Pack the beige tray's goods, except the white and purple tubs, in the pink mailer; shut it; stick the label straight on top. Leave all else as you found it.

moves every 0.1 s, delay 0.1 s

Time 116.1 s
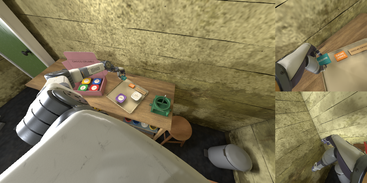C554 R637585218525536590594467487096t515488623i521606624m504606625r487607622l472604602e533617157 L461656406521597490452501412021t515478624i515428625m506455563r490458556l478458551e400578326 E536554

L479500474500482498500
L482500477500483498500e480475488
L484500479500484498500e484484487
L484500480500485498500e485489485
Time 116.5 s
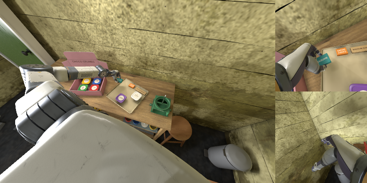C554 R637586218525536590594467487096t515488623i521606624m504606625r487607622l472604602e532617157 L453657396526597496475503403021t515478624i515428625m506455563r490458556l478458551e390567320 E536554

L483500481500485498500e486492484
L483501480500485499500e486497481
L483501480500485499500
L481501477501483498500
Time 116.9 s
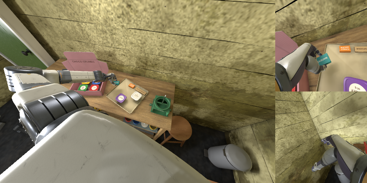C554 R637586218525536590594467487096t515488623i521606624m504606625r487607622l472604602e533617157 L447656389528596502494503400021t515478624i515428625m506455563r490458556l478458551e386565315 E536554

L476500472501479498500
L470500468501476498500
L469499468501474498500e490529442
L470500474501474498500
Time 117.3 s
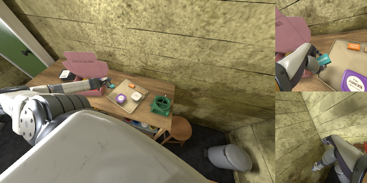C554 R637585218525536590594467487096t515488623i521606624m504606625r487607622l472604602e533617157 L435656376528595514530505405021t515478624i515428625m506455563r490458556l478458551e378576290 E536554

L471500486501474499500
L472501501501475499500
L473501517501475498500e510520498
L472501527500474498500e512518512
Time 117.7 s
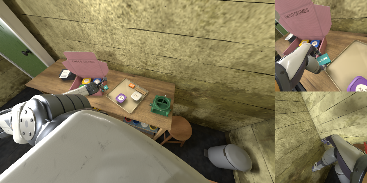C554 R637585218525536590594467487096t515488623i521606624m504606625r487607622l472604602e533617157 L422656376523594525563505423021t515478624i515428625m506455563r490458556l478458551e380586280 E536554

L471501531500474498500e514519519
L472501532501475498500e516519522
L472500533501474498500e518518525
L472499533501474499500e521517529
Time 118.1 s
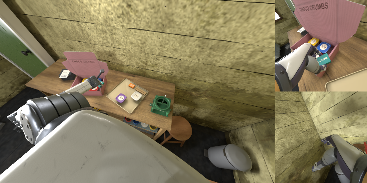C554 R637585218525536590594467487096t515488623i521606624m504606625r487607622l472604602e533617157 L411656388517593533585503447021t515478624i515428625m506455563r490458556l478458551e385592286 E536554

L473500532501474499500e522515531
L474501531501476499500
L476503530501478499500
L480509525501482499500
